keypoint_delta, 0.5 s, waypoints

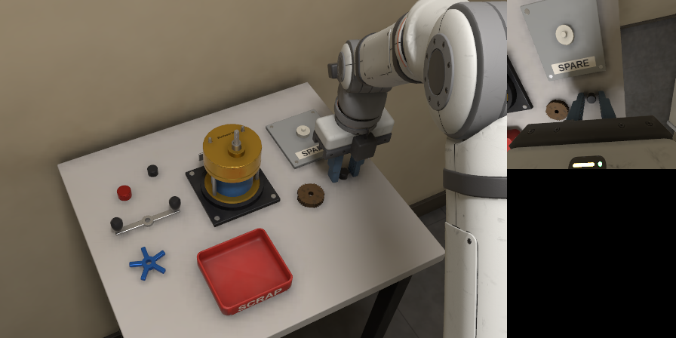R 171 750 622, 0 100 0, 93 0 36, 26. Camera 763, 2 77 64, 100 -3 0

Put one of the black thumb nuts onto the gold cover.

R500500500524500509476500491
